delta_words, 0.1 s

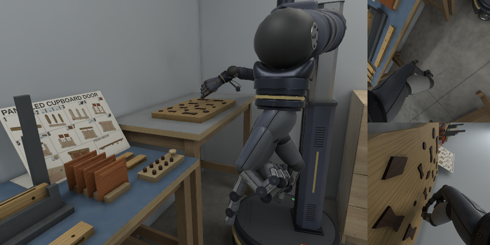R 106 229 1382, -61 63 49, -63 0 -78, 6, tips 16 30 125, 16 59 126, 7 44 69, -10 41 61, -21 40 55. L 143 201 263, 39 77 -51, 66 -62 -42, 8, tips 35 -75 98, 21 -42 64, 4 -154 102, -10 -37 59, -22 -37 54. Base. Camera 1133, -1 27 96, 100 5 0

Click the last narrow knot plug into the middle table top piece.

R left 1 down 14 near 2 ccw 1 close 6t500503499i500497499m500500500r500500501l500500501 L right 0 close 3t498497497i500501500m500500500r500500500l500500501 B500500500
